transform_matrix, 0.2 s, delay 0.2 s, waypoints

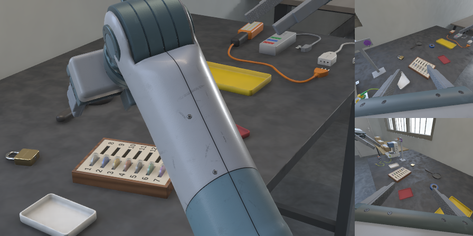R 610 -291 213, 61 61 -50, 66 -75 -11, 128. L 677 222 238, 55 -60 -58, -67 -73 12, 90. Camera 295 841 552, 38 -82 -43, -91 -41 -1
right matrix: 0.443 0.657 0.610 0.610 0.262 -0.746 0.612 -0.291 0.857 -0.111 -0.503 0.213; gripper: 0.128
left matrix: 0.495 -0.674 0.547 0.677 -0.328 -0.729 -0.601 0.222 0.804 0.119 -0.582 0.238; gripper: 0.090

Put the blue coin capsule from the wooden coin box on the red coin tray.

right matrix: 0.442 0.657 0.611 0.609 0.262 -0.746 0.613 -0.291 0.858 -0.111 -0.501 0.213
left matrix: 0.687 -0.410 0.600 0.724 -0.223 -0.905 -0.363 0.157 0.691 0.116 -0.713 0.190; gripper: 0.071
